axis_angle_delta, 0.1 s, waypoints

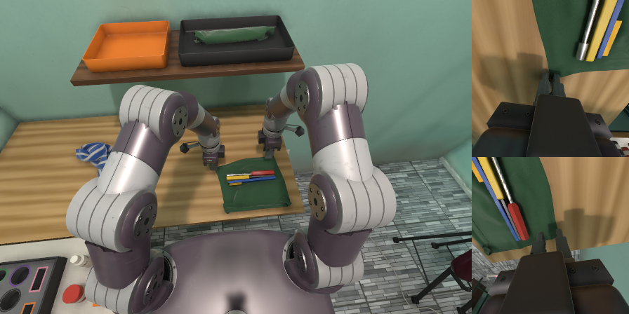R 451 -173 817, 1 0 -100, 100 0 1, 23. L 436 37 777, -1 0 -100, -99 13 1, 9. Base. Head -6 56. Camera 13 -7 1460, 55 -5 -83, -10 -100 0

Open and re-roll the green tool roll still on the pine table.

right position: -0.1 0.0 0.0; rotation: 0.32 0.69 0.65 0.4
left position: 0.3 -0.3 1.5; rotation: -0.09 -0.56 0.82 0.5; gripper: 1.8
base: 0.0 0.0 0.0
head: 0.9 -0.3
